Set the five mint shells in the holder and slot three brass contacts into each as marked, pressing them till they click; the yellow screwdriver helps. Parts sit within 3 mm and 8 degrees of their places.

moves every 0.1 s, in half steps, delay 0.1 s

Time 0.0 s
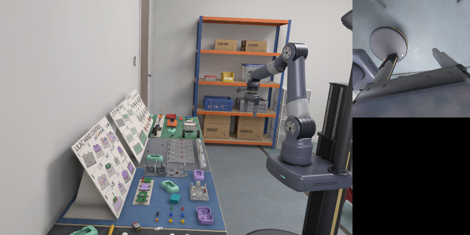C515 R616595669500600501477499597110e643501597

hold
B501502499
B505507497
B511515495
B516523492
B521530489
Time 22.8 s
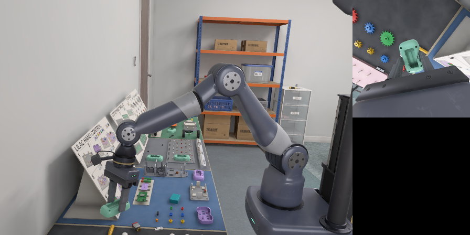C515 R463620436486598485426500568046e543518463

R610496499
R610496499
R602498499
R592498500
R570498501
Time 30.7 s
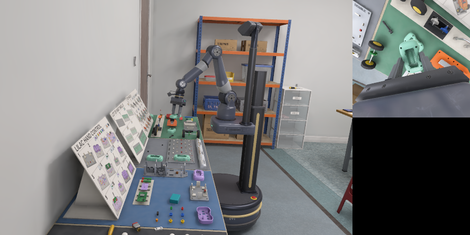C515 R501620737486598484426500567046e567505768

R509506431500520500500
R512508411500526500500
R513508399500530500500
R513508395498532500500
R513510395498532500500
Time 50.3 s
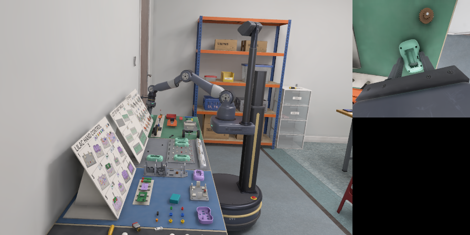C515 R442645840484599493461500592046e523555814

hold
R502500500500500502495
hold
R502500500500500500500
hold
hold
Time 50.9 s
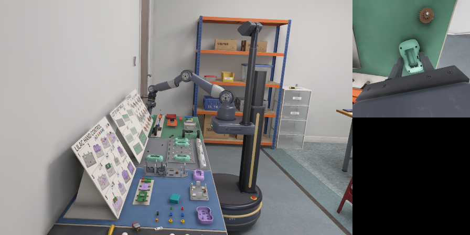C515 R442645840484598493461500592046e523555814

R502482500
R502460500
R502432500
R504416500
R520410499
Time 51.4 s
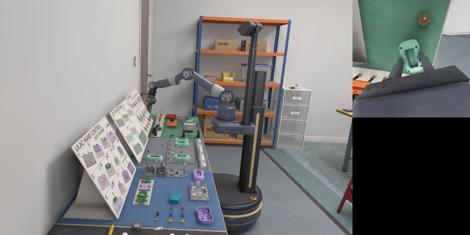C515 R442633840484598493461500592046e525548813

R544418500
R570440499
R588466496
R598486497
R602494497
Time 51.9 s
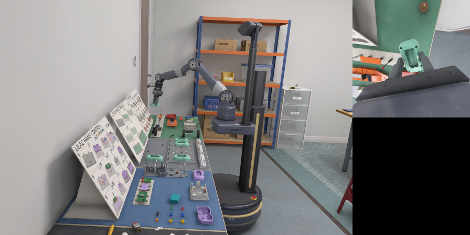C515 R461620840483598493461500592046e540528811

R604498497
R600498497
R600498497
R600498497
R594498497
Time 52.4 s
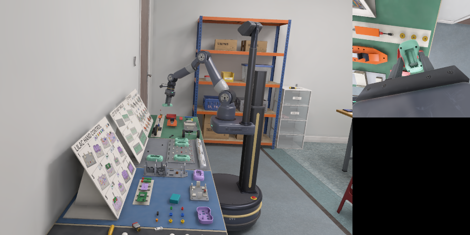C515 R491620840483598493461500592046e556514808

R582498496
R558498497
R536498498
R518500499
hold
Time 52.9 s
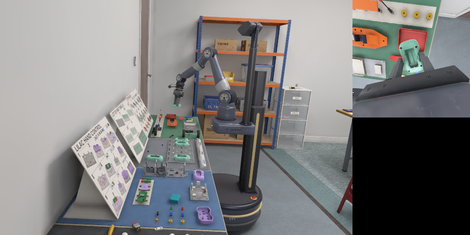C515 R502620839484598493461500592046e565509806

hold
hold
R500498500
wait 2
R498498502
hold
R500500500
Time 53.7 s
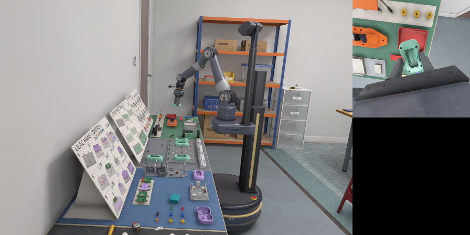C515 R502620840484598493461500592046e564509807

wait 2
B500503500
B499510500
R502498498 B497517500
B496524500
B496531499
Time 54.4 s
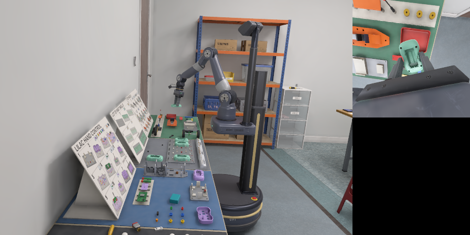C515 R503620835484598493461500592046e566509800

B496537499
B494543500
B493549500
B493554499
B493559499
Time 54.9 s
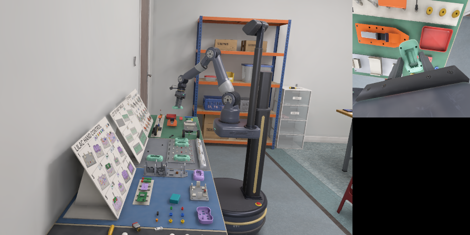C515 R507620809484598493461500592046e569509776

B492562499
B491566499
B491568499
B491571499
B490571500
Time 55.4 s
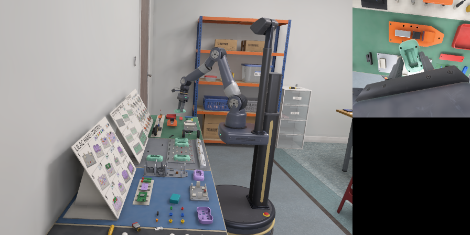C515 R511620773484598493461500592046e574509740

B490572500
B490572499
B491570499
B491569499
B491568499
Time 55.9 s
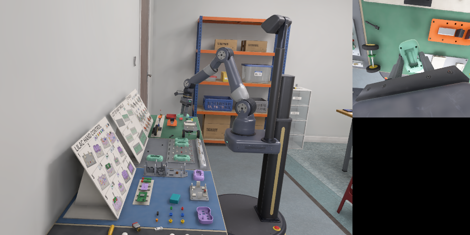C515 R516620739484598493461500592046e579509701

B492563499
B492559500
B493555500
B493551499
B494546499
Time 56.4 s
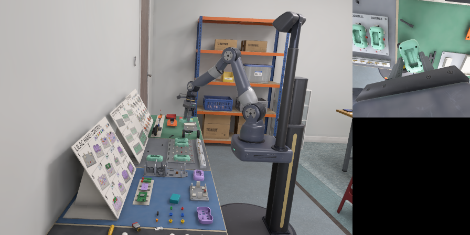C515 R521620706484598493462500592046e583509670

B495539500
B496533500
B496527499
B497519499
B498512500
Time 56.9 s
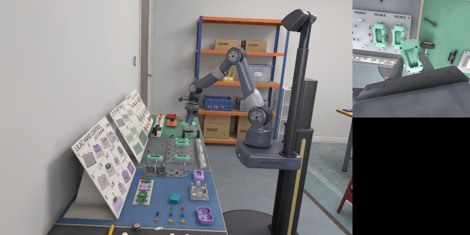C515 R523620688484598494462500592046e585509654

hold
hold
hold
R497502484500504500500
R492504462500508500500
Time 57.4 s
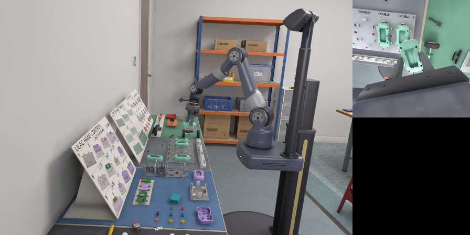C515 R523620686484598493462500593046e585509652

R487508439500514500500
R482510423500518500500
R480512413500520500500
R478512409500520500500
R477514407498520500500
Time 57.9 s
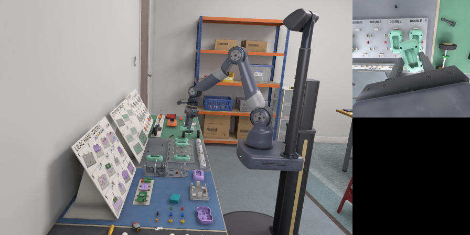C515 R519623667483599496477500597046e584507643

R479514405498520500500
R480518409498520500500
R480526413498520500500
R483540429498518500500
R487548449500514500500
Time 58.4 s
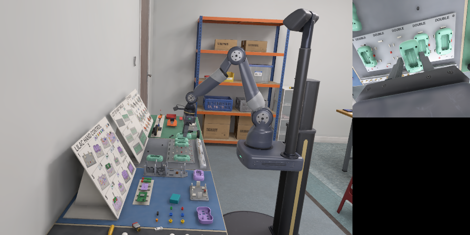C515 R513629642483599499495501600046e577509633

R495544472
R500530490
R502516498
R502508500
hold
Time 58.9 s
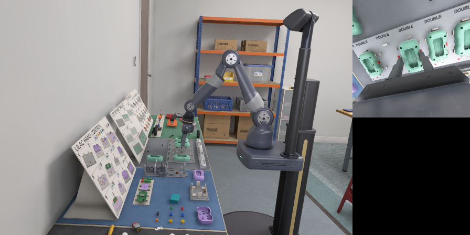C515 R512638637483599499500501600046e571513632

hold
hold
hold
hold
R502500500
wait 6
R498510504
R496520506500502500500
R498520504
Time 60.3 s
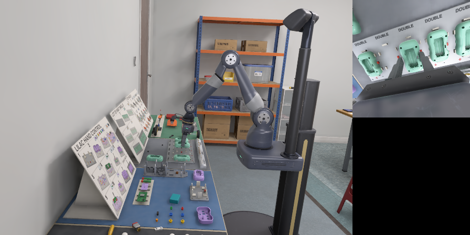C515 R512640637483599499500501600046e569514632

R500516502
R502512502
R500510500
R502506500
R502502500500500500510
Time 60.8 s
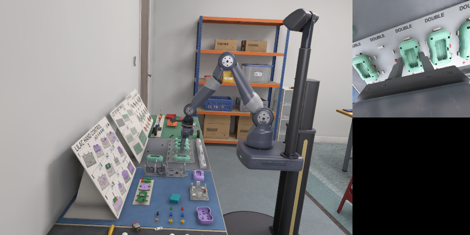C515 R511644637483599499501501600046e567516633

hold
hold
hold
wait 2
R500480500
R496458494500500500508
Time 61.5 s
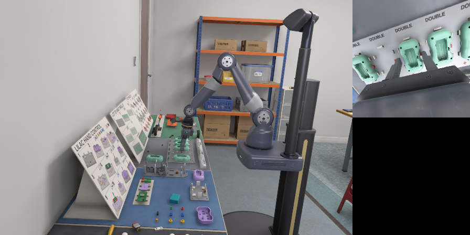C515 R511643637483599499501501600056e568515633

R483440479500502498500
R468434461500506494500
R453452440500508490500
R442478427499508488500
R438494421499508488500
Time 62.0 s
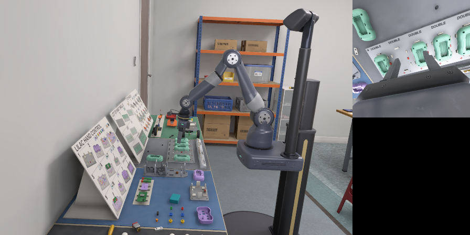C515 R504630627488599500505501600064e569514626

R436498421499510488500
R432500421497510488500
R430500427498508490500
R427502439498506494500
R428502457
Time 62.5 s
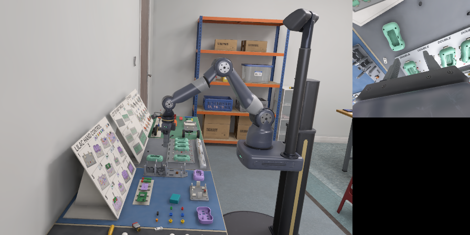C515 R485629606499600500514500599064e555528616

R445508475500502500500
R465514488500500500500
R486512497
R498506500
R500502502
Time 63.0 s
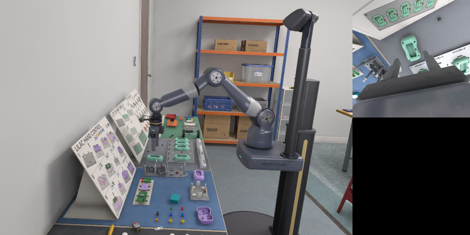C515 R475632600500600500514500599064e548536614

hold
hold
hold
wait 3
R502516500500498500495
R504534500
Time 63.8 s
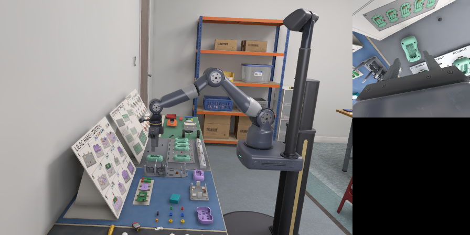C515 R474634600500600500514500599061e548537614

R504550500500498500496
R502550500500496500500
R502540500
R502526502
R502510502
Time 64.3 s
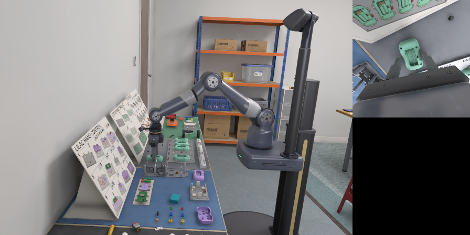C515 R474645600500600500512500599057e544542613

hold
hold
R502498500500500500495
hold
hold
R502498502500500500495
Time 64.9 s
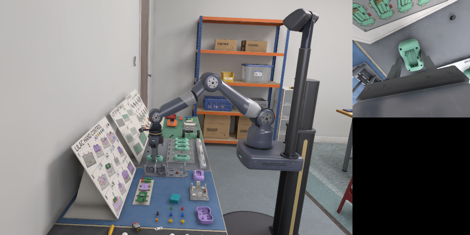C515 R474646600500600500512500599052e544542613

hold
R502498502500500502495
hold
hold
hold
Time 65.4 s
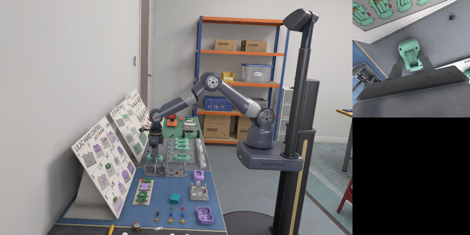C515 R475646600500600500512500599046e544542613

R500500500498500500495
hold
hold
hold
R502480502500500500500
R502458502
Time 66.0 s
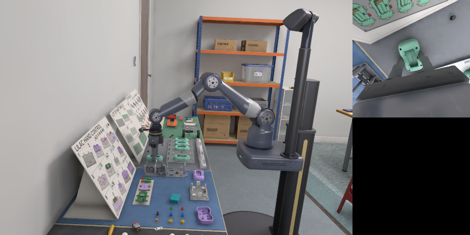C515 R474644600500600500512500599046e545541613

R506432504
R516418505
R545430516
R573456526
R590480538500496500500
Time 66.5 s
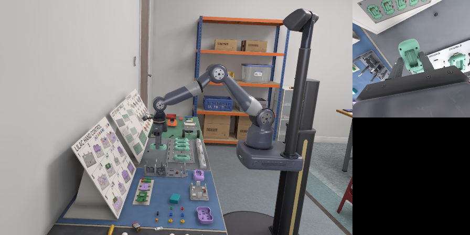C515 R483628603500600500512501599046e555527616

R592492546500492498500
R593500550500488498500
R589506550500488498500
R578524544500490498500
R562540535500492498500
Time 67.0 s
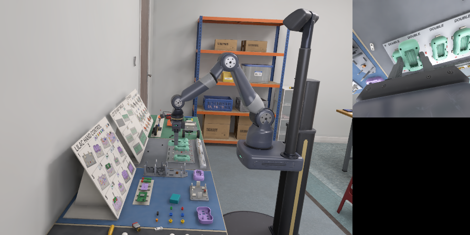C515 R508632617501600499502501600046e568515622

R537540520
R516532509
R504520504
R502510502
hold
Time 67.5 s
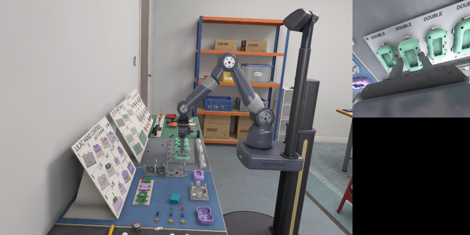C515 R511638619501600499500501600046e566516623

R502500500
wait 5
R502510500
R502522500
R502522500
R502514502
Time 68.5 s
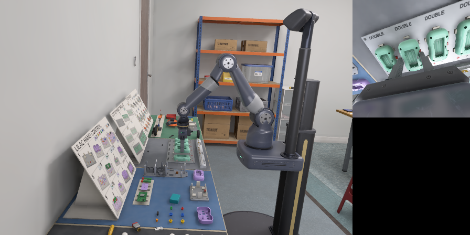C515 R512641619501600499500501600046e564518623

R502512502
R502512500
R502506500
R502500500500500500510
hold
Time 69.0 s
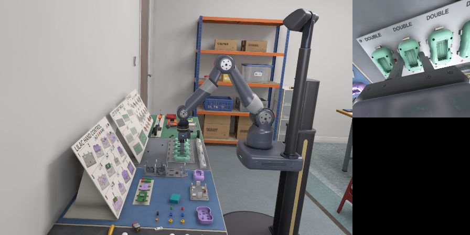C515 R511644619501600499500501600049e562519623

hold
hold
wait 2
R502482500
R506466494500500500460
R524466467500500502460
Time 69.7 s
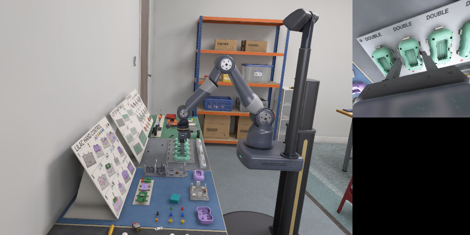C515 R512641618501600499500501600056e565517622

R541480438500500502460
R550490421500500500468
R554496417
R556498415500500500500
R554500419
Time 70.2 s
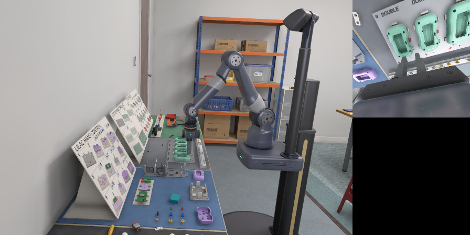C515 R525638598500600500501500600013e574512613

R552500423
R545500434
R534502450
R521504469500500500500
R511504485
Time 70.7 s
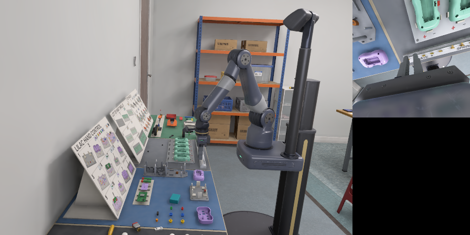C515 R535638583500600500501500600013e579511604

R506504496
R502502500
hold
hold
hold
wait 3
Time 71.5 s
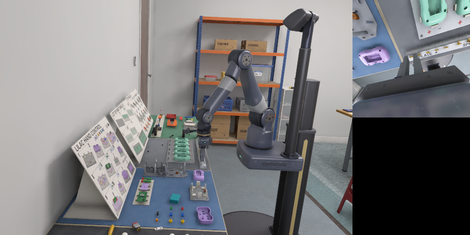C515 R536639582500600500500500600013e578512604

R500506500
R500512500
R500512500
R500510500
hold
hold
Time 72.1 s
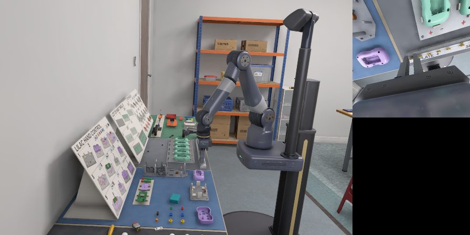C515 R536642581500600500500500600013e576513603

R502500502498500502497
hold
R500498502500500500497
R500498502
hold
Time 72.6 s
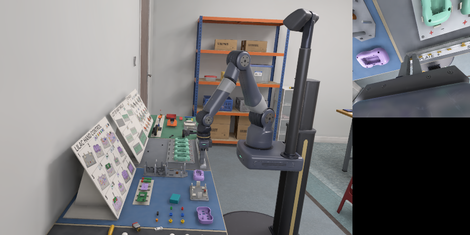C515 R536642581500600500500500600009e576513603

hold
R500492502
R500484502
R502478500
R498474504
R485478517
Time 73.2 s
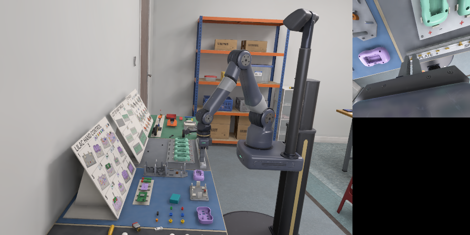C515 R536639581500600500500500600009e579511604

R468484534
R450492550
R439496561
R439500561500502500500
R448502553
